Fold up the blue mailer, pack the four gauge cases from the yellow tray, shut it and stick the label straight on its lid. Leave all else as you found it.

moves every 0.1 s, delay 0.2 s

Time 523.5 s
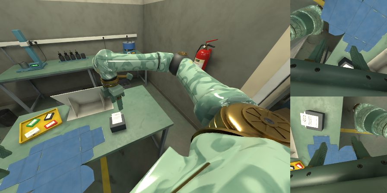C539 R474590342500600500559500419060e546541345 L397589286500600500441500581060e371535219 E464539

E658495
E668495
E673495
E672494
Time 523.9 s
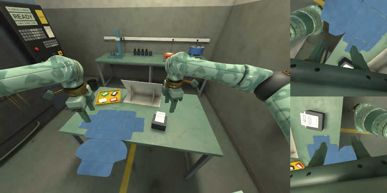C538 R547590332500600500497500400060e606542290 L452590335500600500503500600060e391535297 E502538

E665494
E653495
E637496
E616497
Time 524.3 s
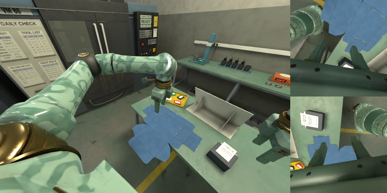C537 R602590271500600500431500428060e618542201 L533590337500600500569500572060e463536350 E544537

E590497
E562498
hold
hold
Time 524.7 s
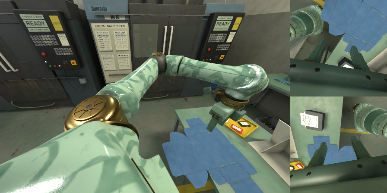C536 R610591222500600500406500465060e594543152 L576590311500600500594500535060e518536353 E569536

hold
hold
hold
hold
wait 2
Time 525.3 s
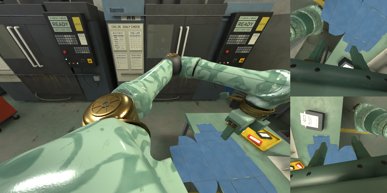C536 R609591216500600500405500470060e590543147 L580591306500600500595500530060e524536351 E572536

B500502499
B500506497
B500510495
B500513493
B500516491
B499520489
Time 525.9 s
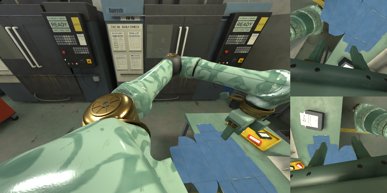C536 R609591216500600500405500470060e589543147 L580590306500600500595500530060e524536352 E572536

B499523488
B500526486
B500530485
B500533483
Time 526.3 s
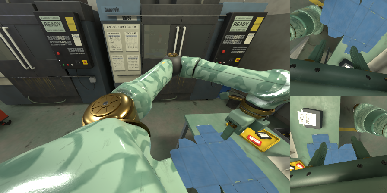C536 R609591216500600500405500470060e589543148 L580590306500600500595500530060e524536353 E572536

B500536481
B500539480
B500541479
B500543477
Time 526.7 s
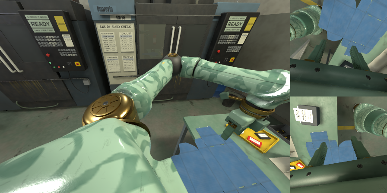C536 R609591216500600500405500470060e588543148 L580591306500600500595500530060e524536354 E572536

B500546476
B500548475
B500549474
B500551473
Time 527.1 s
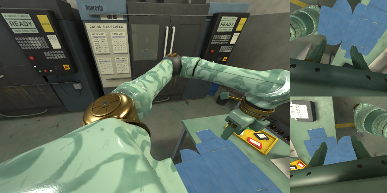C536 R609591216500600500405500470060e588543148 L580590306500600500595500530060e524536354 E572536

B500553472
B500555471
B500556471
B500557470
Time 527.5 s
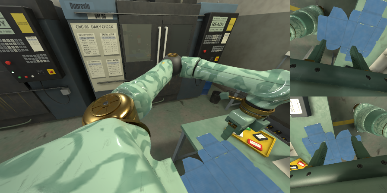C536 R609591216500600500405500470060e588543149 L580590306500600500595500530060e524536354 E572536

B500557470
B500557470
B500557470
B501558470
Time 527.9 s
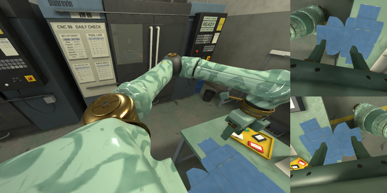C536 R609591216500600500405500470060e588543148 L580590306500600500595500530060e524536354 E572536

B501557470
B500556470
B500556470
B500556471
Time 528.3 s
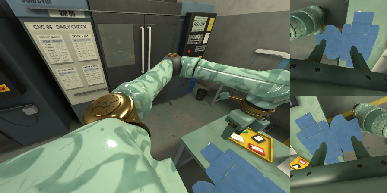C536 R609591216500600500405500470060e590543146 L580590306500600500595500530060e524536351 E572536

B500554472
B500553472
B500552473
B500549474
